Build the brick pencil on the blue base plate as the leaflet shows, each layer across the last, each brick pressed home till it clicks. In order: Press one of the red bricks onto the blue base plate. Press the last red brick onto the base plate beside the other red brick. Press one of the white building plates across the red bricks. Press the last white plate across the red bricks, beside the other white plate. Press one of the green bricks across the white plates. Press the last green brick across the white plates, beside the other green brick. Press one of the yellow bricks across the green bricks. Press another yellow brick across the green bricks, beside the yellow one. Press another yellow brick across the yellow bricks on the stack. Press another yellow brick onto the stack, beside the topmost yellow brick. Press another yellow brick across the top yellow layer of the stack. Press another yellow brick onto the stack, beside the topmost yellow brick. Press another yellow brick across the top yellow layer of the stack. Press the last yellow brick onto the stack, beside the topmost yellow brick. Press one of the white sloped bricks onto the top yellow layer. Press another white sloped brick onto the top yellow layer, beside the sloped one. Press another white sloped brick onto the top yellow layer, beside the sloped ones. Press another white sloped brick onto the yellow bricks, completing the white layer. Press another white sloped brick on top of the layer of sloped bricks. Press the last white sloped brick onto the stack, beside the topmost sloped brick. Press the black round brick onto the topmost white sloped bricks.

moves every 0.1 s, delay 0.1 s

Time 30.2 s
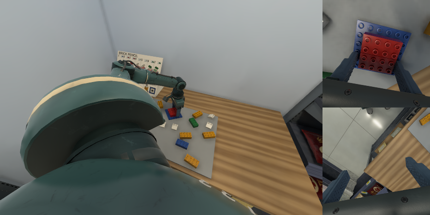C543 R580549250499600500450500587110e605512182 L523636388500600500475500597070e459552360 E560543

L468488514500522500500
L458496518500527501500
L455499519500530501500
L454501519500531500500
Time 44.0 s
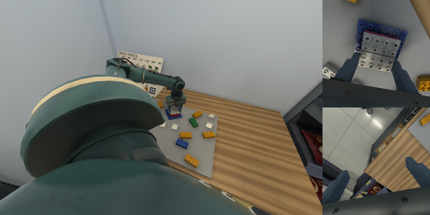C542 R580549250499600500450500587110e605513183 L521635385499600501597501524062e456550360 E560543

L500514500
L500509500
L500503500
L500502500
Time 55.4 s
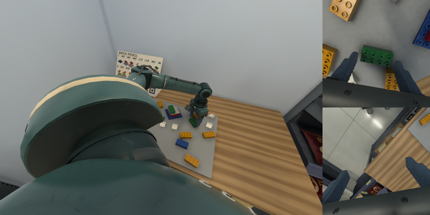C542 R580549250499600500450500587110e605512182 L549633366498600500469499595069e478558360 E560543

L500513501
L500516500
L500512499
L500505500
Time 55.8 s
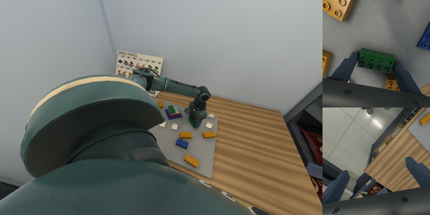C542 R580549250499600500450500587110e605512182 L549639366498600500469499595069e479560360 E560543

L500502500
hold
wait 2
L500500501500500500460
L500500501500500500460
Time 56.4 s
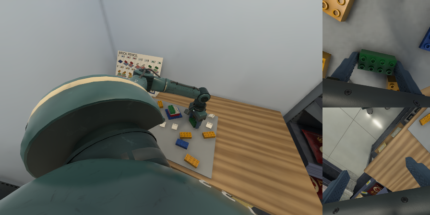C542 R580549250499600500450500587110e605512182 L549640366498600500469499595069e479561359 E560543

L500500500500500500460
L500500499500500500490
L500500500500500500490
L500500500500500500490
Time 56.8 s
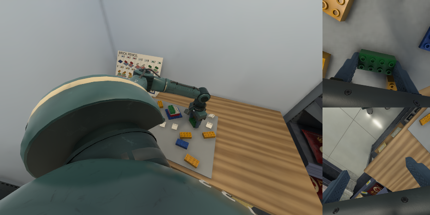C542 R580549250499600500450500587110e605512182 L549640366498600500469499595063e479561359 E560543

L499494500
L499483501
L493476507500501500500
L481477517500502500500
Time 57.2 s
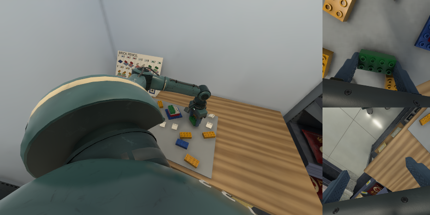C542 R580549250499600500450500587110e605512182 L549635367499600500470499595062e478559360 E560543

L471481526500502500500
L467483530500502500500
L466484532500503500500
L465486533500503500500
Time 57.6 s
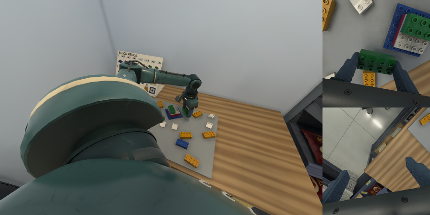C543 R580549250499600500450500587110e605512182 L536627378499600500473499596062e467554361 E560543

L470494527500502500500
L479508518
L488515510
L496512503
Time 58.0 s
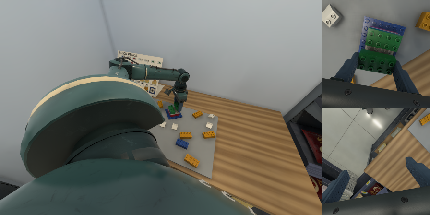C543 R580549250499600500450500587110e605512182 L524627389499600500475500597062e459551360 E560543

L499507500e502497501
L500504500e502496501
Le500499500
hold
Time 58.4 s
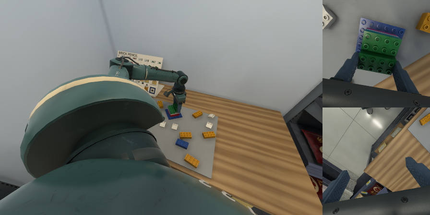C542 R580549250499600500450500587110e605512182 L524629389499600500475500597062e459550360 E560543

hold
L499501499500501501500
L498503499
L498503500
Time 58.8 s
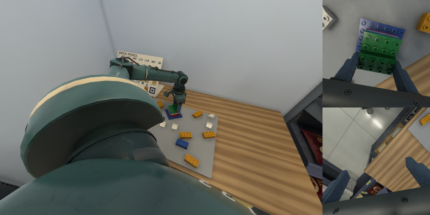C542 R580549250499600500450500587110e605512182 L524630389498600500476499597062e459550360 E560543

L499502500
L500502500
L500504500
L500507500
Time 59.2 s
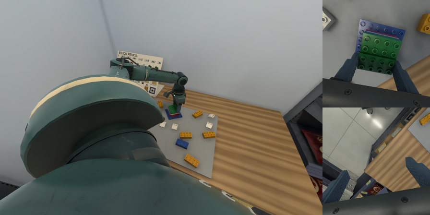C542 R580549250499600500450500587110e605512182 L523631389498600500476499597062e459550360 E560543

L500509500
L500513500
L499516500
L499516500
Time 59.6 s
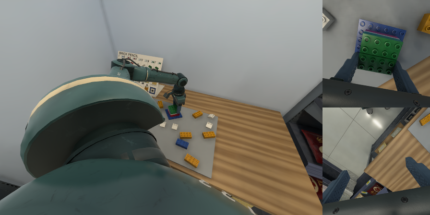C542 R580549250499600500450500587110e605512183 L524632389498600500476499597063e460551361 E560543

L500514500
L500508500
L499502500
L499501500
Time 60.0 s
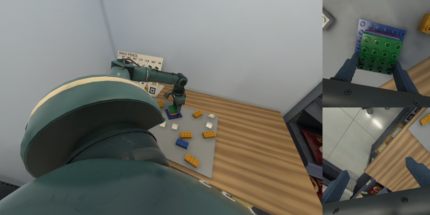C542 R580549250499600500450500587110e605512182 L524632389498600500476499597062e460551361 E560543

hold
L500501500
hold
L500501500500500500510
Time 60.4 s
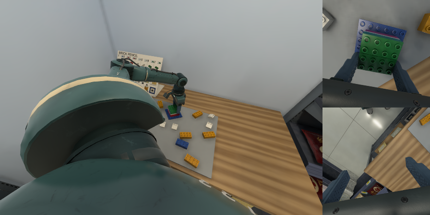C542 R580549250499600500450500587110e605512182 L523632389498600500476499597062e459551360 E560543

L500501500500500500507
hold
hold
L500497500
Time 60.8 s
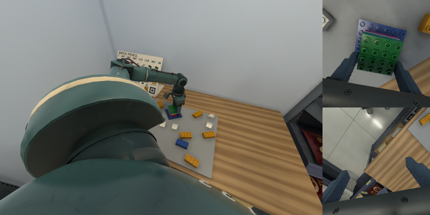C542 R580549250499600500450500587110e605512182 L523632389498600500476499597069e459551360 E560543

L500487500
L500478498500498500500
L503480486500489500500
L505488474500479500500
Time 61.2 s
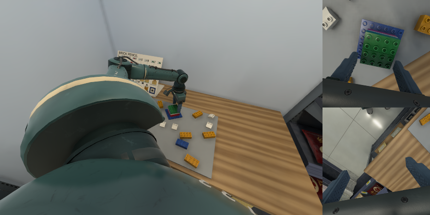C542 R580549250499600500450500587110e605512182 L524626388498600500472499596069e458549360 E560543

L507495467500473500500
L508500462499470500500
L508503462500469500500
L508504461500468500500
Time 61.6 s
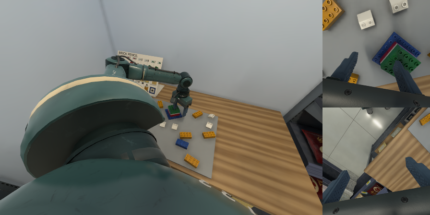C542 R580549250499600500450500587110e605512182 L527624370498600500431498572069e456549360 E560543

L508506462500468500500
L509509462499468500500
L508511462499469500500
L507510464500470500500
